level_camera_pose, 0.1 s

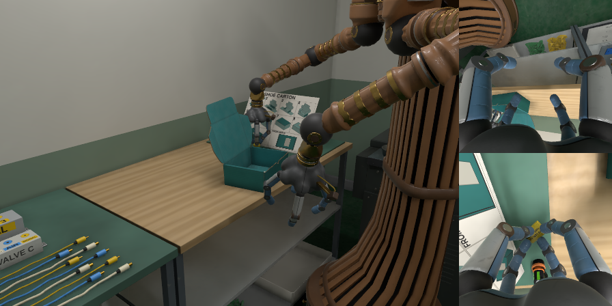R 132 581 1852, 0 100 0, -100 0 4, 16, tips 0 -17 177, 27 0 178, 0 18 177, -28 0 177. L 183 512 1001, -10 92 38, -20 36 -91, 109, tips 0 64 179, 64 0 179, 0 -64 179, -65 0 179. Base. Camera 642, 0 33 94, 100 1 0
R533645713500600500400500504016t500500500i500500500m500500500r500500500 L546628500490592538480536409109t500500500i500500500m500500500r500500500 B500500500

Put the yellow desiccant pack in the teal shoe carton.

R533637713500600500400500504001t500516490i475500485m500476484r526500486 L546628500490592538480536409110
